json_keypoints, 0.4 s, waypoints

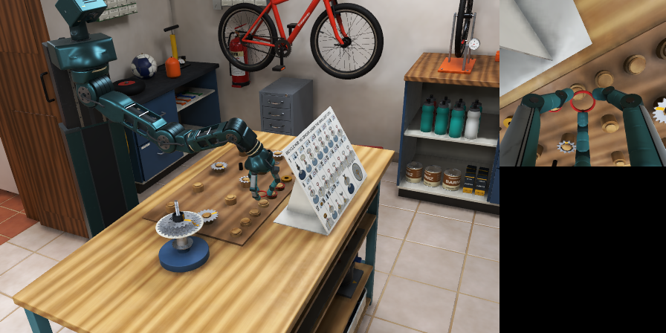R 608 347 68, 0 0 -100, -49 -87 0, 36, tips 0 -26 153, 23 13 152, -24 14 153. Base. Camera 1764 -381 849, -77 46 -45, 54 84 -7
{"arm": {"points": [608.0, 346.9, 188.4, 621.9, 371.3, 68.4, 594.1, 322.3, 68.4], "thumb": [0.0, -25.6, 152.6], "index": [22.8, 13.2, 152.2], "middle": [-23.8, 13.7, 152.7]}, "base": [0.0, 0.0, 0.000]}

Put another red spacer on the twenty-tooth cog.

{"arm": {"points": [661.0, 216.0, 267.6, 675.0, 231.4, 147.6, 646.5, 201.0, 147.6], "thumb": [0.0, -22.3, 151.5], "index": [17.8, 12.2, 150.2], "middle": [-18.5, 10.9, 150.9]}, "base": [-0.2, 0.0, 0.000]}
